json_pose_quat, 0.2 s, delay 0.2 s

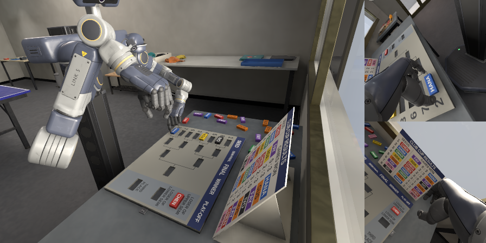R 400 -350 335, 0 0 -100, 100 -1 0, 17, tips 15 24 124, 15 69 125, 7 43 74, -10 40 66, -22 39 60. L 280 138 31, 0 0 -100, 27 96 0, 44, tips 15 -6 125, 15 -87 126, 6 -43 69, -10 -41 61, -21 -40 56. Base. Camera 595 -801 546, -25 86 -44, 97 24 -7
{"right": {"position": [0.400, -0.350, 0.335], "rotation": [0.002, -0.709, -0.705, -0.001], "gripper": 0.017, "thumb": [0.015, 0.024, 0.124], "index": [0.015, 0.069, 0.125], "middle": [0.007, 0.043, 0.074], "ring": [-0.010, 0.040, 0.066], "little": [-0.022, 0.039, 0.060]}, "left": {"position": [0.280, 0.138, 0.031], "rotation": [0.000, 0.138, 0.990, 0.000], "gripper": 0.044, "thumb": [0.015, -0.006, 0.125], "index": [0.015, -0.087, 0.126], "middle": [0.006, -0.043, 0.069], "ring": [-0.010, -0.041, 0.061], "little": [-0.021, -0.040, 0.056]}, "base": [0.000, 0.000, 0.000]}

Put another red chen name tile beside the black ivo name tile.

{"right": {"thumb": [0.015, 0.025, 0.124], "index": [0.016, 0.068, 0.125], "middle": [0.007, 0.044, 0.074], "little": [-0.021, 0.040, 0.059]}, "left": {"position": [0.290, 0.207, 0.036], "rotation": [0.000, 0.104, 0.995, 0.001], "gripper": 0.046, "index": [0.015, -0.088, 0.126], "middle": [0.006, -0.043, 0.074], "ring": [-0.010, -0.041, 0.065], "little": [-0.021, -0.039, 0.059]}}
